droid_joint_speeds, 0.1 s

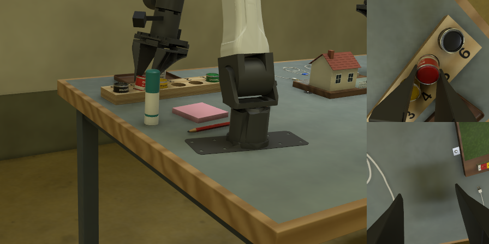R joints 1 27 73 82 90 -3, 399 -296 117, -3 -1 -100, -8 100 0, 75. L joints -5 17 106 61 102 -54, 349 393 44, -7 20 -98, 76 65 7, 31. Camera -628 684 285, 88 -35 -31, -35 -94 5

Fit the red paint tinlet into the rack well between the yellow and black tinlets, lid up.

[0.00, 0.00, 0.00, 0.00, 0.00, 0.00, 0.00, -0.25, -0.10, 0.11, -0.13, -0.41, -0.26, 0.64]
